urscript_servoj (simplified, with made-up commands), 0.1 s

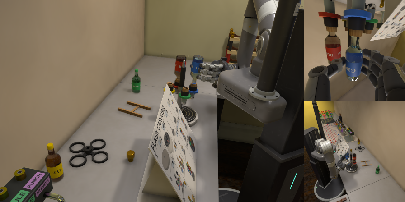R joints 31 57 2 128 21 116 46, 364 107 269, 0 99 16, -100 0 -2, 42, tips 0 -35 175, 30 31 178, 0 31 178, -30 31 178. Torso joints 839. Base. Camera -530 759 660, 80 -37 -47, -40 -91 3
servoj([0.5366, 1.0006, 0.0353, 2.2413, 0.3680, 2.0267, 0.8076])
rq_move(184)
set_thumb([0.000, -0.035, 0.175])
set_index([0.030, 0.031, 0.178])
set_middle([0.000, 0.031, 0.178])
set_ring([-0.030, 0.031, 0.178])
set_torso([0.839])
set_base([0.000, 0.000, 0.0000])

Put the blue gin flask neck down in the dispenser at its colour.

servoj([0.5378, 1.0249, 0.0370, 2.2246, 0.3764, 2.0088, 0.8104])
rq_move(209)
set_thumb([0.000, 0.003, 0.159])
set_index([0.030, 0.010, 0.172])
set_middle([0.000, 0.009, 0.171])
set_ring([-0.030, 0.009, 0.171])
set_base([0.000, 0.000, -0.0001])
